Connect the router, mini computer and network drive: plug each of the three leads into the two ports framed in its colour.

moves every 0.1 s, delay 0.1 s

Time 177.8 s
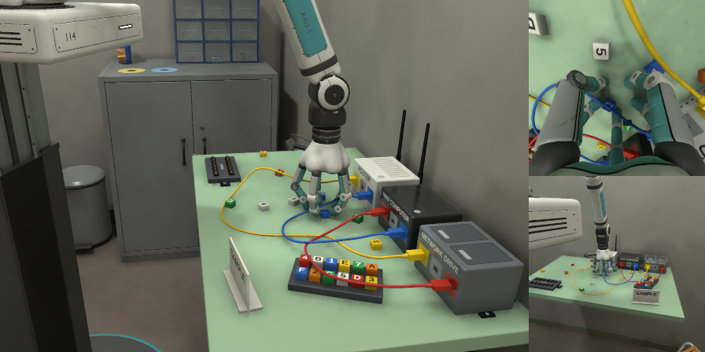C523 R529616478501600497598499482047t500468647i530490646m519525646r481526646l470490646e478464474

hold
Rt500506500i496501500m497497500r503496500l504501500
Rt500505500i496501500m497496500r503496500l504501500
Ri496501500r499500500l499500500
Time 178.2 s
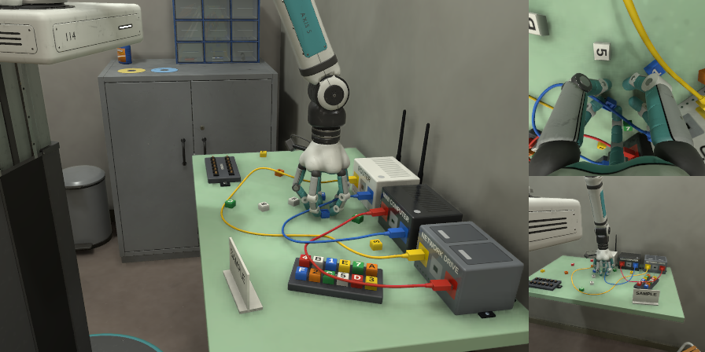C523 R529616478501600497598499482038t500474647i526492646m516522646r484523647l473491646e478464474

Ri499500500m500499500r500498500l501501500
Rt500503498i496501498m498497498r502495498l505502498
Rr503495498
R499499499i497501499m498498499
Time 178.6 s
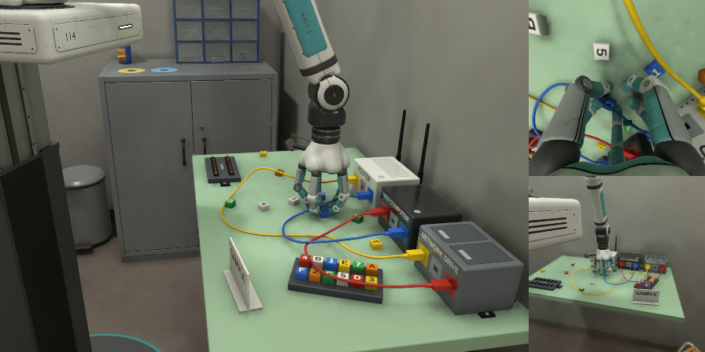C523 R529616478501600497598499482032t500478646i523492646m514520646r485521647l475491647e478464474

Rt500501500l503503499
hold
hold
hold
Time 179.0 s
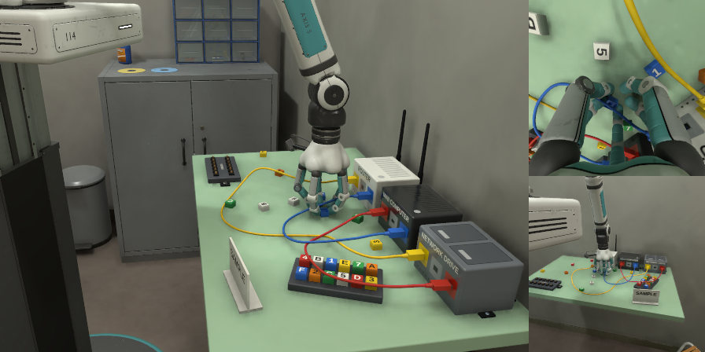C523 R529616478501600497598499482027t500480645i520493645m513518645r488520646l478490646e478464474

hold
Rr500496499l502503499
hold
R499498499
R500497498
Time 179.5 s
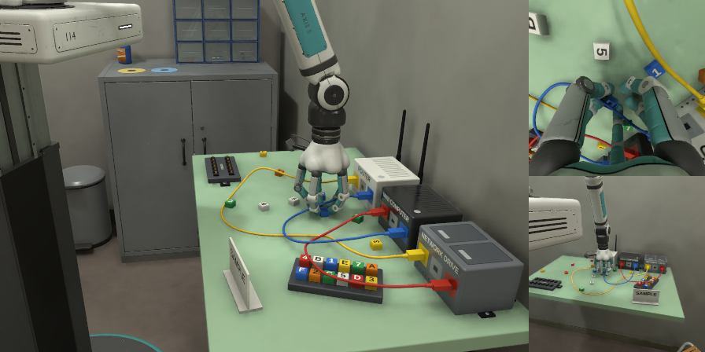C523 R529616478501600497598499482027t500480645i520493645m513518645r488520646l478490646e478464474

R500495497t500497501i502500502m501501502r499498501l501503501
R499493496r498498501
R499490496i501500501r498497501l502504501
R499488497
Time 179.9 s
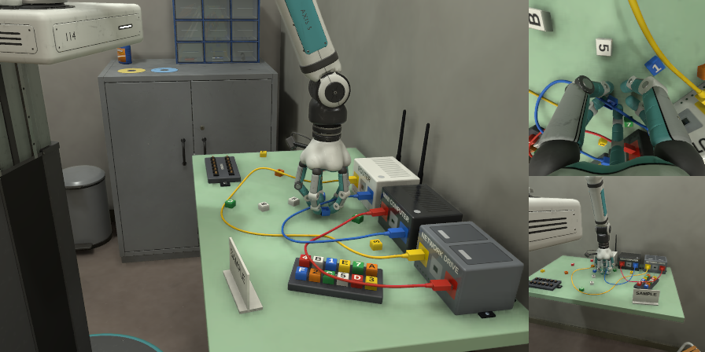C523 R530614477501600497598499482030t500478646i522493647m513519647r487521647l477491647e478463473

R499486499r499496500l502505499
R499484499r499495499l502505498
R499483499l503505498
R498483499r500494498l503505498
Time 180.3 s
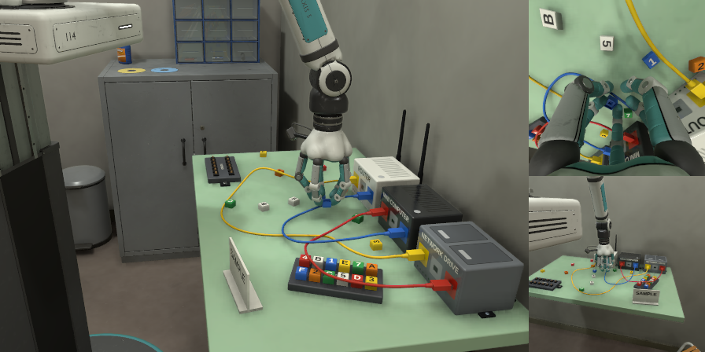C523 R530608476501600497598498482031t500478646i522493647m513519647r486521648l478492648e477458473

R498487500r500493497l503505498
R499490500l503506498
R499495499r500493497l503506497
Rr499493497
